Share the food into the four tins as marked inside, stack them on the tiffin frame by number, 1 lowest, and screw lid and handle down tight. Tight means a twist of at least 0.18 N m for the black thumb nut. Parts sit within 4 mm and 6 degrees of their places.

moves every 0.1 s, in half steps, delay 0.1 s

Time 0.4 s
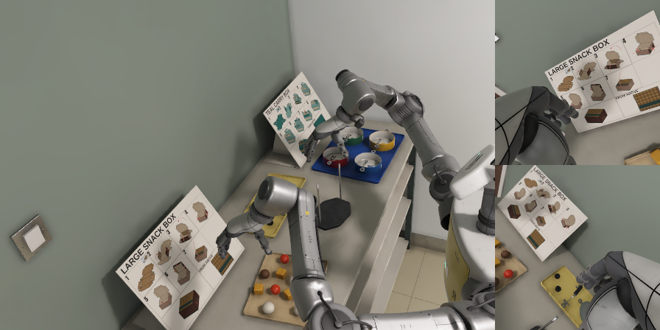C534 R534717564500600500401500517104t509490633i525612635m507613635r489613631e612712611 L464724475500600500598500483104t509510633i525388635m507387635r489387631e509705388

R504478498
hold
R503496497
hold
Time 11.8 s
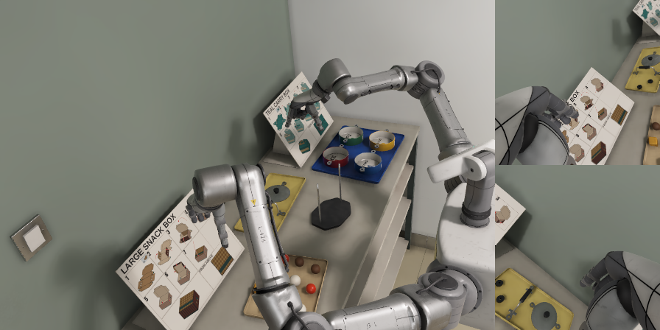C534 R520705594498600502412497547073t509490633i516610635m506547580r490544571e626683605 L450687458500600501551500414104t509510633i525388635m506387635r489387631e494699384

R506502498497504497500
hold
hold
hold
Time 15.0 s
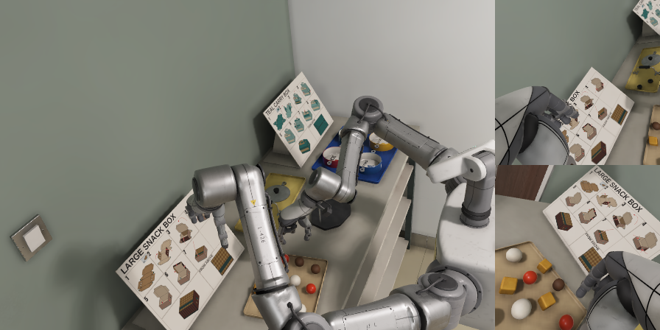C534 R497767514501600501400501498038t513514634i516588635m506547580r489544572e570703589 L450687458500600501551500414104t509510633i525388635m506387635r489387631e494699384

R482574436499488503500
R487564453498492501500
R494548474498496501500
R501524491499498503500
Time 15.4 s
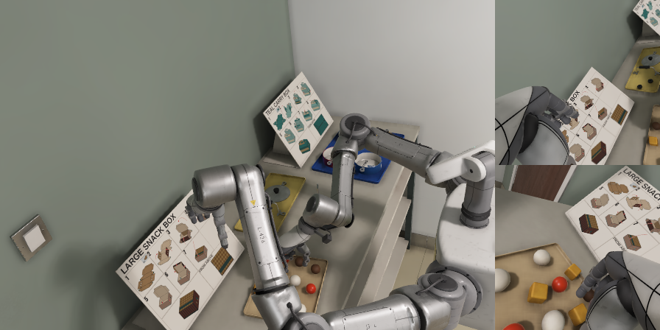C534 R493781503501600500400501491038t513514634i516588635m506547580r489544572e561713583 L450687458500600501551500414104t509510633i525388635m506387635r489387631e494699384

R504506498
hold
hold
hold
hold
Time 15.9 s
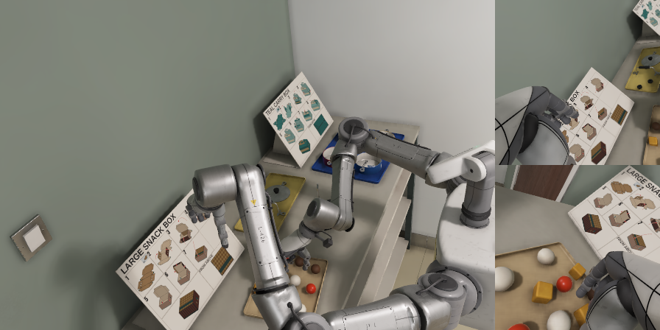C534 R494782503500600500400500491038t513514634i516588635m506547580r489544572e561714584 L450687458500600501551500414104t509510633i525388635m507387635r489387631e494699384

hold
R502498504
hold
hold
hold
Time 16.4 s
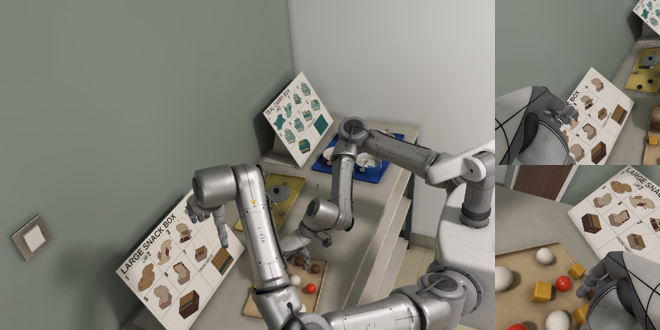C534 R493782503500600500400500491038t513514634i516588635m506547580r489544572e561714584 L450687458500600501551500414104t509510633i525388635m506387635r489387631e494699384

R504520500t501504500i500496500
R504540500t501507500i500493500
R503550501t502510500i500490500
R503544501t502509500i500489500e493532499
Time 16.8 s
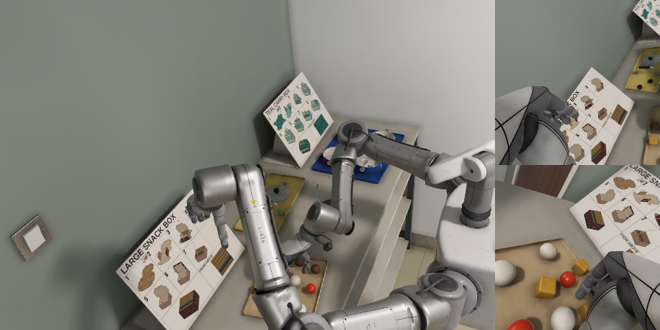C534 R494787503500600500400500491030t513518634i516583635m506547580r489544572e561718584 L450687458500600501551500414104t509510633i525388635m507387635r489387631e494699384

R504526500t501508500i500490500
R504508500500500500500t501507500i500495500
Rt500498500i500499500
Rt500501499i501495499m500500499r500500498
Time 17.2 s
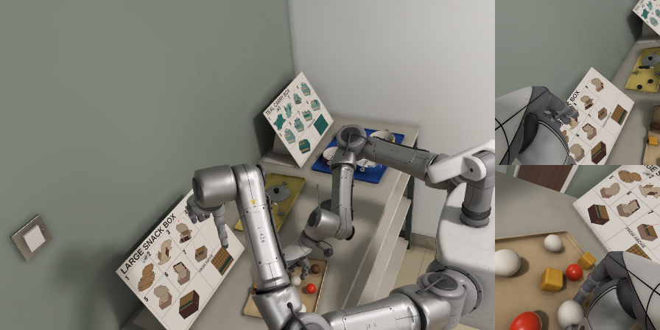C534 R494792503500600500400500491019t514526634i516575636m506547580r489544572e560722584 L450687458500600501551500414104t509510633i525388635m506387635r489387631e494698384

R500496500m500500497r500500497
R500476500t500504499i500494499m500500496r500500497
R503452503t500505499r500500497
R510426518500506500500i500496499m500500497r500500497
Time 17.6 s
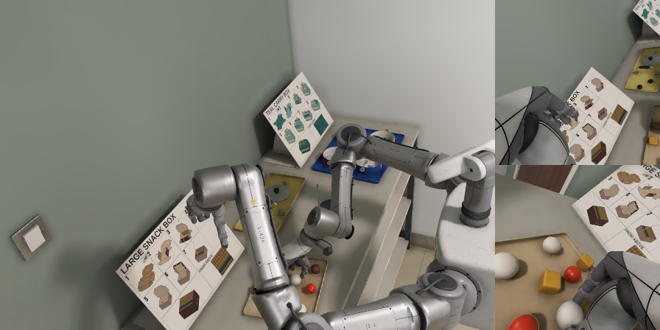C534 R493789503500600500400500491019t514525634i517573635m506547577r489544569e560721584 L450687458500600501551500414104t509510633i525388635m507387635r489387631e494698384

R517410534500510500500r500501498e533432517
R522408553500514500500e549428529
R527416569500516500500
R530426581500518500500
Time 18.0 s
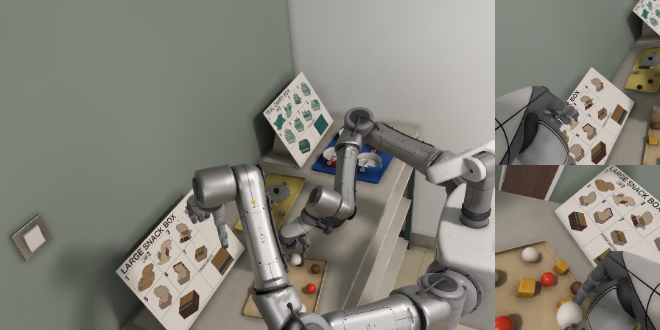C534 R497770514500600500400500500019t514525634i517573635m507547574r489545566e570705590 L450686458500600501551500414104t509510633i525388635m506387635r489387631e494699384

R533432584502520499500
R535436587501520497500
R533436588499522498500e575460534
R535436589500522500500e577460528
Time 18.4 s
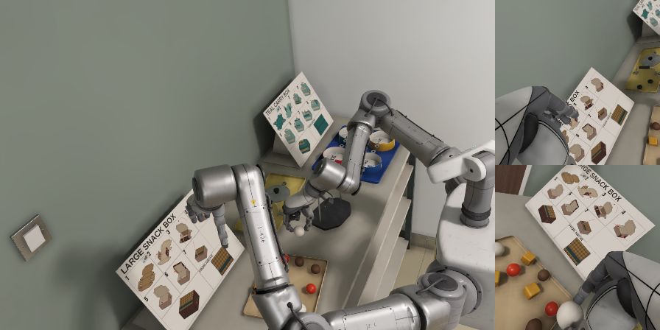C534 R504757531500600499401500515019t514525634i517573635m507547574r489545566e586697598 L450687458500600501551500414104t509510633i525388635m507387635r489387631e494699384

R535436589502522499500
R535438589502522499500
R533438590502524499500
R534444592502524499500
